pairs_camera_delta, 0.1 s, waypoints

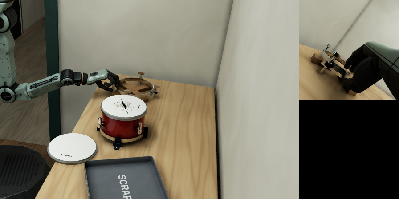R -202 -73 2140, 62 58 53, 75 -65 -16, 27, tips 20 33 149, 30 79 150, 8 80 150, -14 48 79. Base. Camera 1848, 9 -87 -49

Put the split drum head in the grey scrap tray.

position x=-24 y=-8 z=-67 rotation rx=+0.0 ry=+6.8 rz=+1.1 grip=+1 thumb thumb_x=+0 thumb_y=+0 thumb_z=-1 index index_x=+0 index_y=+0 index_z=+0 middle middle_x=+0 middle_y=+0 middle_z=+0 ring ring_x=+0 ring_y=+0 ring_z=+0 | base forward=-1 left=+0 turn_left=+0.0
